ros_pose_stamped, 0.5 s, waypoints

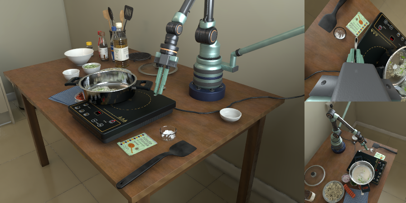R 360 50 148, 40 6 -91, 50 -85 17, 7. Camera 948 721 556, -57 -69 -45, -76 65 -3
pose: {position: {x: 0.3598, y: 0.0496, z: 0.1484}, orientation: {x: 0.939, y: 0.273, z: 0.205, w: 0.030}}
gripper: {position: 0.0066}

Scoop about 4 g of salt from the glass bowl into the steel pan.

pose: {position: {x: 0.3225, y: 0.1510, z: 0.0539}, orientation: {x: 0.887, y: 0.455, z: 0.080, w: 0.002}}
gripper: {position: 0.0000}
